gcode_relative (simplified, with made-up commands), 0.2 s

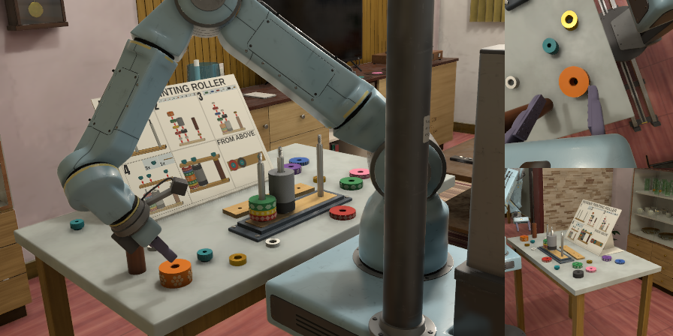R 323 300 71, -10 -56 -82, -99 16 1, 69. Base. Camera -436 779 489, 71 -64 -30, -68 -73 -5

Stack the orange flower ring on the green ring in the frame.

G91 G1 X-1.2 Y-6.5 Z-11.5 A0.0 B0.0 C0.0 S66.1
